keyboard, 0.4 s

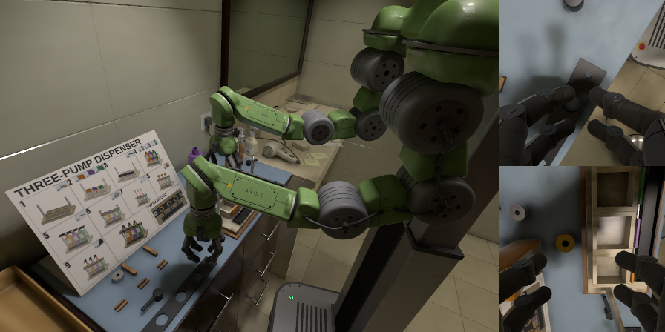R -57 491 744, -1 100 1, 88 2 -48, 64, tips 18 -41 147, 18 40 147, -18 40 147, -18 -40 146. L -78 566 454, 0 100 1, 100 0 -3, 12, tips 18 14 146, 18 -14 147, -18 -14 146, -18 14 147. Base. Camera 650, 4 52 85, 100 -8 0

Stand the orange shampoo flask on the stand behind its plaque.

R> a78 r37 w25 q1 l1 L> x1
